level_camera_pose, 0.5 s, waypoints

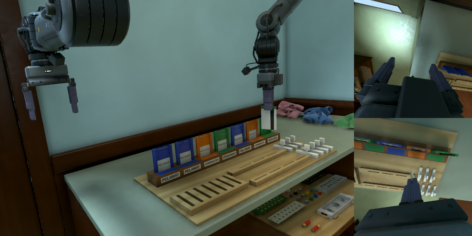R 316 173 906, 0 100 0, 59 0 81, 1. L -340 90 677, 0 100 0, 82 0 57, 94. Base. Camera 349, -2 20 98, 100 9 0
R579543477500600500559500581001 L415522419500600500582500557094 B500500500

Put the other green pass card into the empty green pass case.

R581536492500600500599500489000
